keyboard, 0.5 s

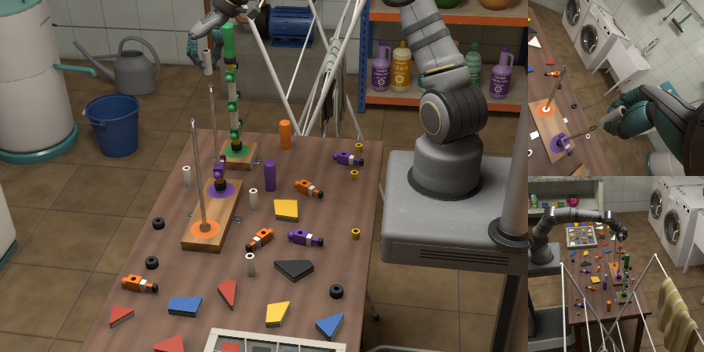R -151 700 1405, 1 100 -3, -98 0 -20, 12, tips 13 27 104, 20 52 105, 5 51 105. Base. Camera 1069, -3 58 81, 100 4 0

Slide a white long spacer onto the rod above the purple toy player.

> d2 f23 w1 k3 x12
